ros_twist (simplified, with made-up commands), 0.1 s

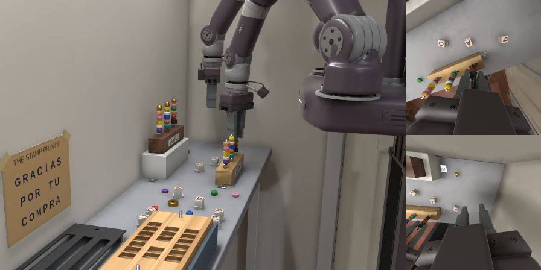R 431 -339 162, 0 0 -100, 21 -98 0, 26. L 326 -152 107, -1 0 -100, -61 -79 0, 19. Base. Camera 183 1201 424, 17 -96 -23, -98 -18 2

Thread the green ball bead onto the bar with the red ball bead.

right_twist: {linear: {x: 0.000, y: 0.000, z: 0.000}, angular: {x: 0.00, y: 0.00, z: 0.00}}
right_gripper: {position: 0.026}
left_twist: {linear: {x: -0.004, y: 0.000, z: 0.000}, angular: {x: 0.00, y: 0.00, z: 0.00}}
left_gripper: {position: 0.030}
cmd_vel: {linear: {x: 0.000, y: 0.000}, angular: {z: 0.00}}
